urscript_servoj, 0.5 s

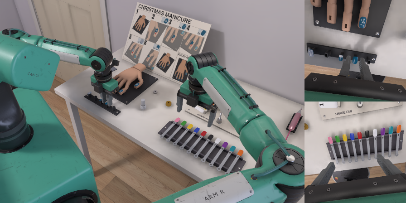R joints 97 20 -89 93 97 -93 57, 579 -16 142, 0 1 -100, 28 -96 -1, 110. L joints 80 74 -85 130 85 -88 70, 425 339 39, -1 0 -100, 26 -96 0, 23. Torso joints 474. Base. Camera 63 -448 793, 45 59 -67, 79 -61 0
servoj([1.6886, 0.3470, -1.5485, 1.6239, 1.6845, -1.6168, 0.9981]) # right
rq_move(0) # right
servoj([1.3917, 1.2997, -1.4792, 2.2626, 1.4851, -1.5409, 1.2302]) # left
rq_move(202) # left
set_torso([0.474])
set_base([0.000, 0.000, 0.0000])

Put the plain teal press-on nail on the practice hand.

servoj([1.3908, 1.2994, -1.4785, 2.2609, 1.4866, -1.5398, 1.2284]) # left
rq_move(216) # left
